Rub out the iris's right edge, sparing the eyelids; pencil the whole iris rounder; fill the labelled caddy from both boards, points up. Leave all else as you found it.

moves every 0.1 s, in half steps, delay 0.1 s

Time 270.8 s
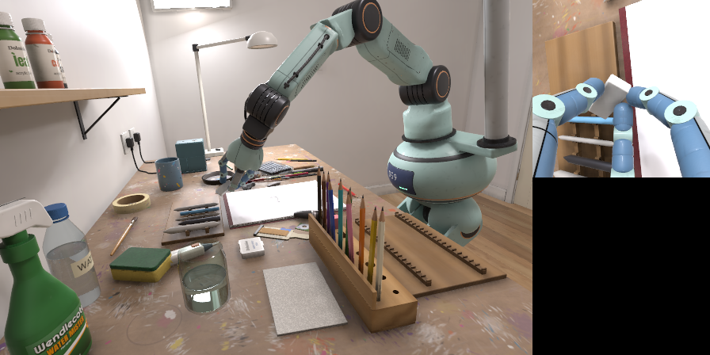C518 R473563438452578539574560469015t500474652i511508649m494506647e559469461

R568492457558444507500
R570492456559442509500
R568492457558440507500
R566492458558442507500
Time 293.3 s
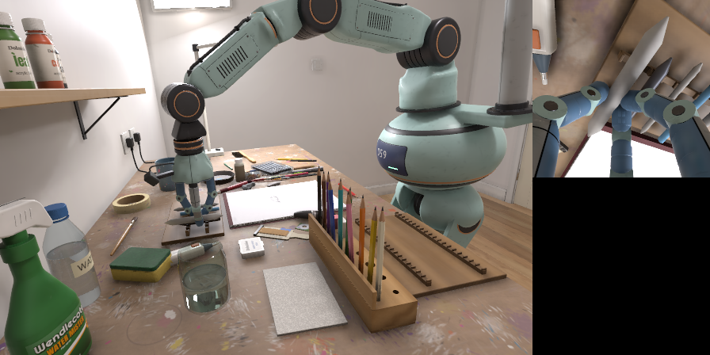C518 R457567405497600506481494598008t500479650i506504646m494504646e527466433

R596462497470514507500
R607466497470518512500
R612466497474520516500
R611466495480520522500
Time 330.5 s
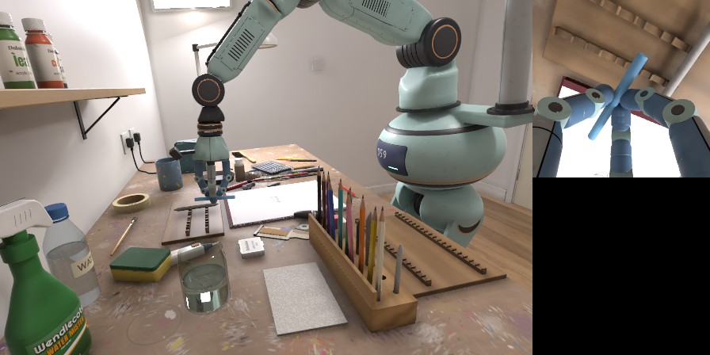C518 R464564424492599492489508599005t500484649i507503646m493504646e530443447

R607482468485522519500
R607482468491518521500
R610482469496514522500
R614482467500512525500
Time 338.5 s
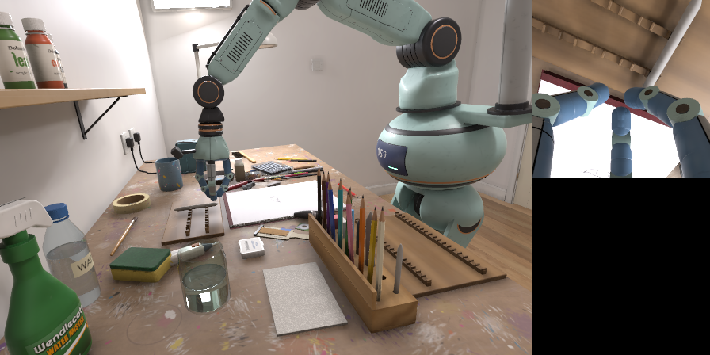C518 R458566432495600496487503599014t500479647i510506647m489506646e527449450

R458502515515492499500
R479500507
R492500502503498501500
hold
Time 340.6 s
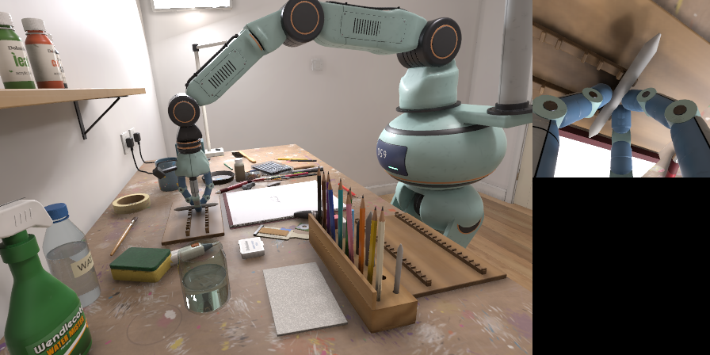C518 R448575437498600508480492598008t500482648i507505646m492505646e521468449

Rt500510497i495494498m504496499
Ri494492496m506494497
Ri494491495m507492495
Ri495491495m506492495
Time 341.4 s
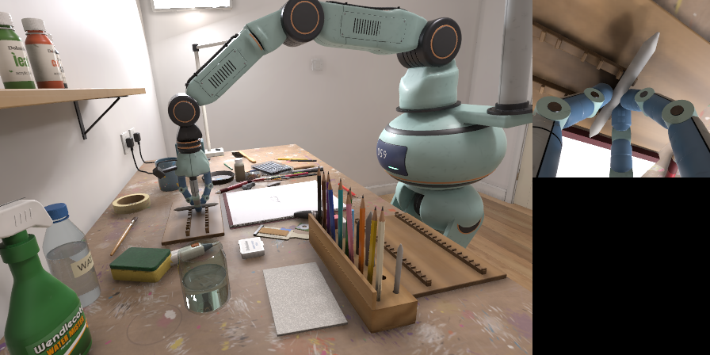C518 R448574437498600508480492598006t500483650i507504647m493504647e521467449

R522460490489504506500
R548456484480510509500
R578462476474518514500
R598476468470524520500
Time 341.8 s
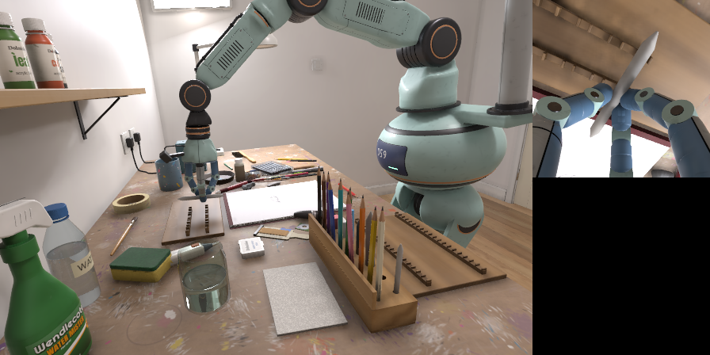C518 R455566434493600498485501599006t500482650i507503647m493504647e525454450

R608482465476526527500
R614484462483528532500
R613484465493524533500
R617486465501520536500
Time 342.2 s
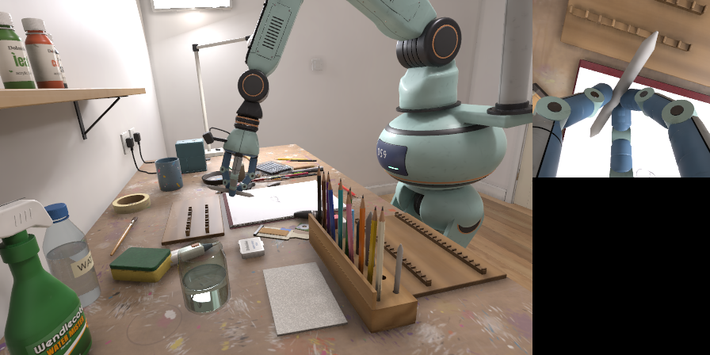C518 R478562425469594486503516599006t500482650i507503647m493504647e537430449

R612486463509510538500
R606488466519504540500
R605488467528496544500
R603490463533486548500
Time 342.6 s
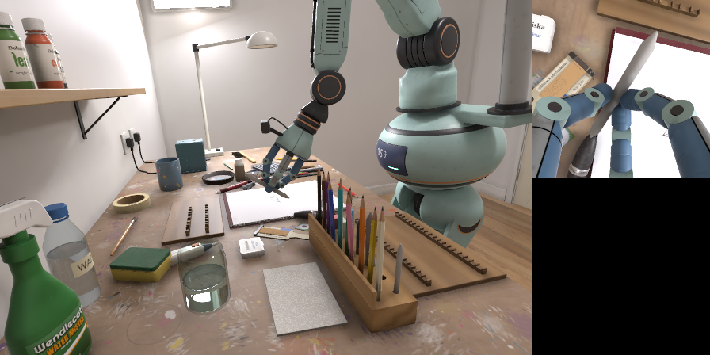C518 R501558417442581496505509599006t500482650i507503646m493504647e550422435

R601492455534478552500
R597492448534476555500
R589492437526476554500
R582494425520478550500
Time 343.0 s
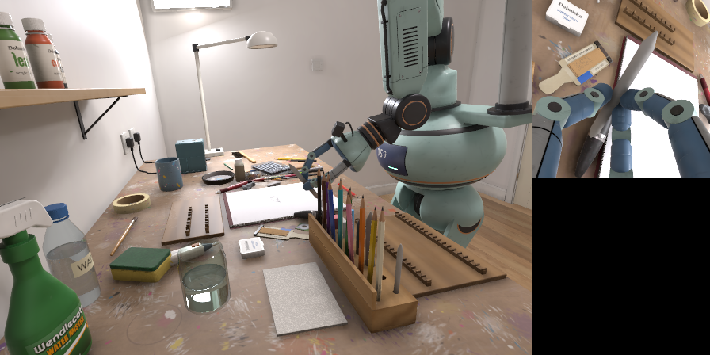C518 R522555408415553501491484598006t500482650i507503646m493504647e564433408

R570498415510482544500
R561502406502486538500
R547504398494488531500
R535504395485490524500
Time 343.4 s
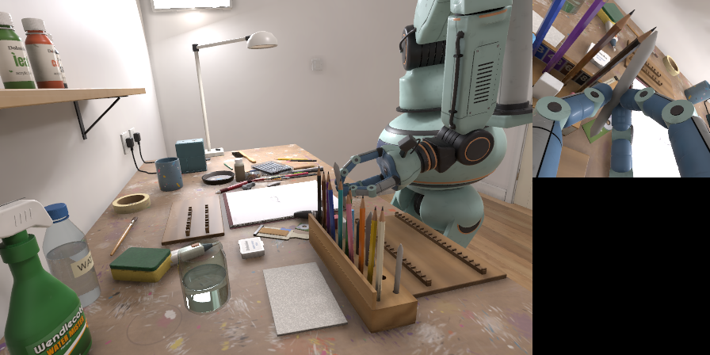C518 R536553389403525492486475596006t500482650i507503646m493504647e585450387

R525504394480492518500
R521504394477492512500
R518502393476492510500
R515504397476492510500
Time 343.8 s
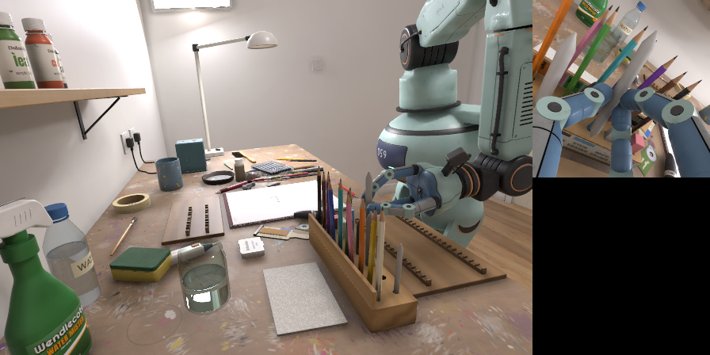C518 R542553365402510485484488598006t500482650i507503646m493504647e596459382

R504510410481494510500
R490516426484494508500
R479518457490496503500
R477516483
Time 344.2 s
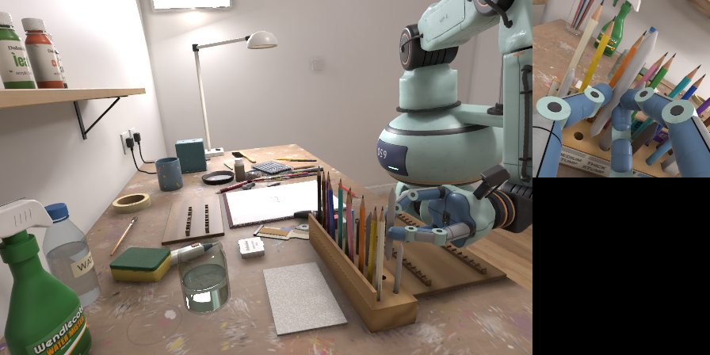C518 R542555347402501481481500598006t500482650i507503646m493504647e599469379

R486510496
R495504498500498500500
R499502498500498500500
hold
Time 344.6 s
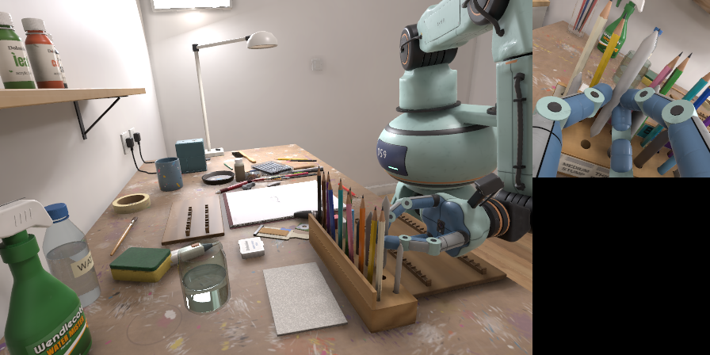C518 R539556346402501480480500598006t500482650i507503646m493504647e596472379

hold
R501504502497500499500
R503508501
R503510501497498499500
R503510501
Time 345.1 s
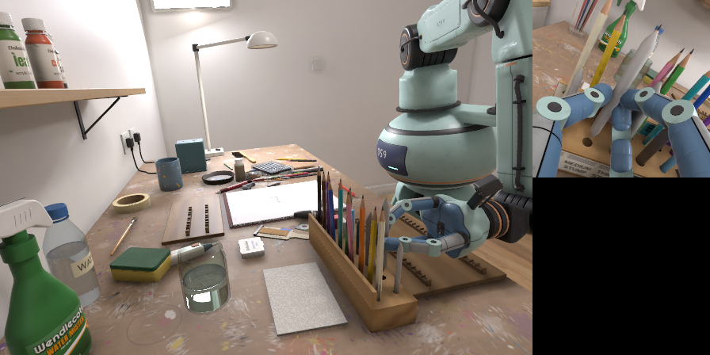C518 R540557346402501480480502598006t500482650i507503646m493504647e597473379

R501508502499500498500
R498506501
R496506500
R496506500
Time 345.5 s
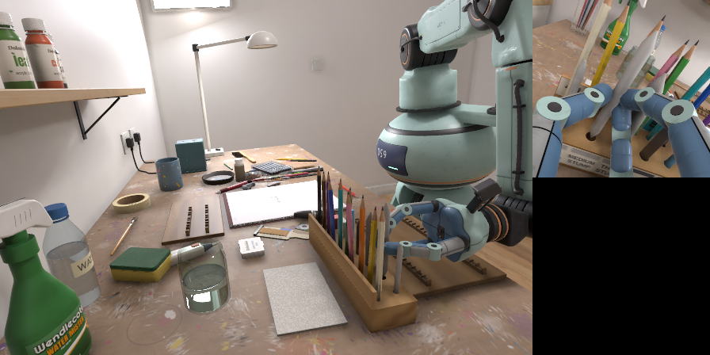C518 R540559346402501480480503598006t500482650i507503646m493504647e597474379

R497506499
R500506500
R500508500
R500510500
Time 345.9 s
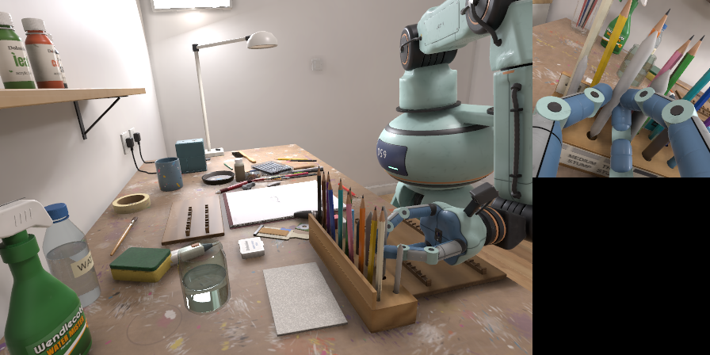C518 R539560346402501480480503598006t500482650i507503646m493504647e596475379

R500510500
R500510500
R500510500
R500510500
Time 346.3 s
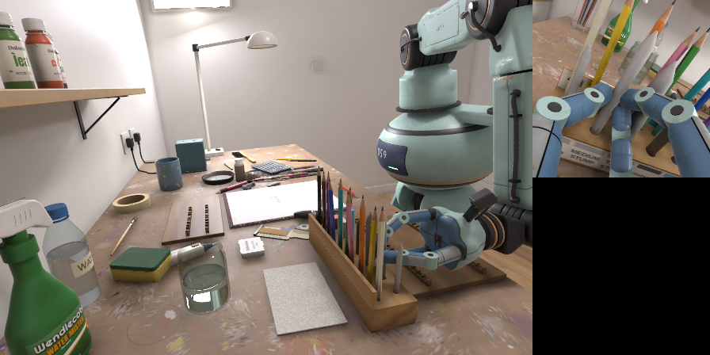C518 R539563346402501480480503598006t500482650i507503646m494504647e596478378

hold
R500502500
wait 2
Rt500495499i504502500m496502500
hold
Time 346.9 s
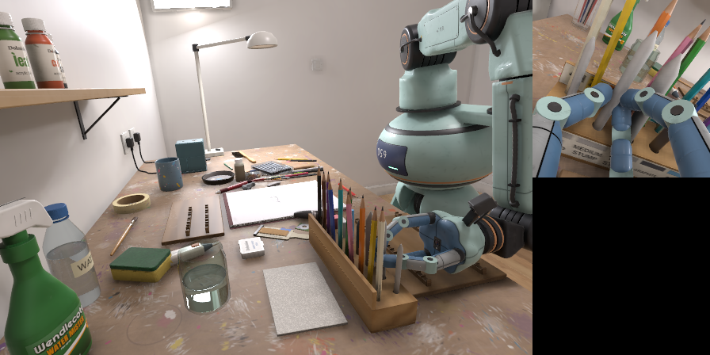C518 R539564346402501480480503598006t500482650i507503646m494504647e596479378

Rt500495499i504502500m496502500
Rt500495498i503502500m497502500
Rt500495499i501501500m499501500
Rt500499499i499500500
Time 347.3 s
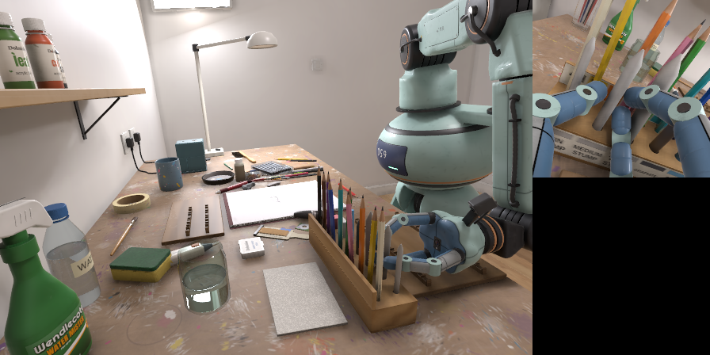C518 R539564346402501480480503598016t500476648i511505646m490506646e596479378

Rm501500501
hold
hold
R513500502t500501500m500499500
R528496506t500502500
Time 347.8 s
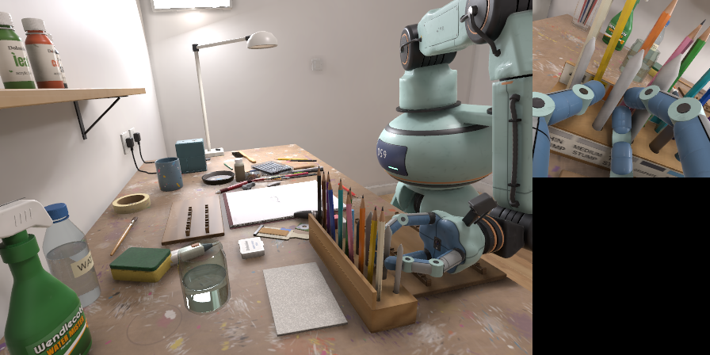C518 R539564346402501480480503598016t500475647i510505646m490506647e596479378

R544488510
R554478516
R547454520
R535430522
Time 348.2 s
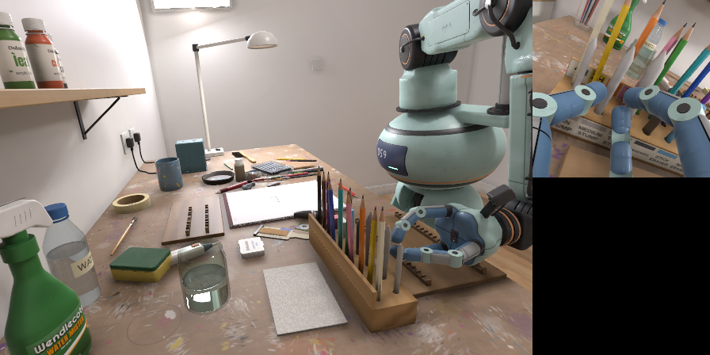C518 R548561348402502479479503598015t500477647i510505646m490505647e603476378

R526420523
R521420523
R516440517
R509464509
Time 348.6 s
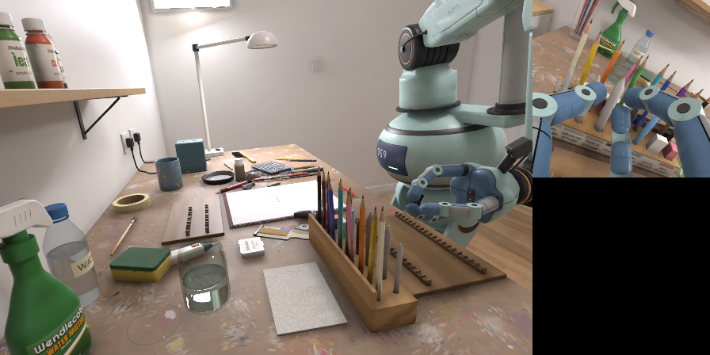C518 R555545353402502479479503598014t500477647i510505646m490505647e608459381

R504484503
hold
R500500500
hold
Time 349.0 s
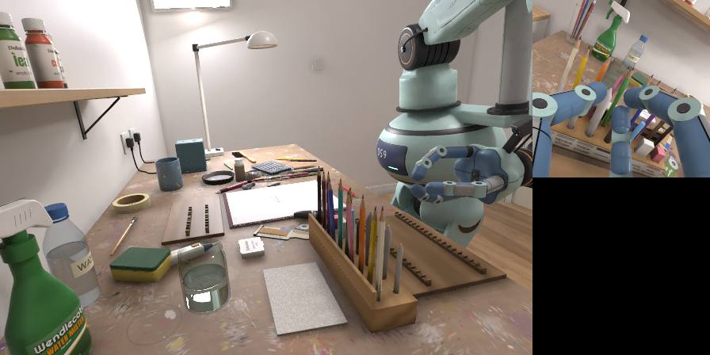C518 R556541355402502480480503598014t500477647i510505646m490505647e609454382

Rt500494499i504502500m496503500
hold
Rt500493500i504502500
Rt500494500i504503499m496502499
Ri504503500m496502500
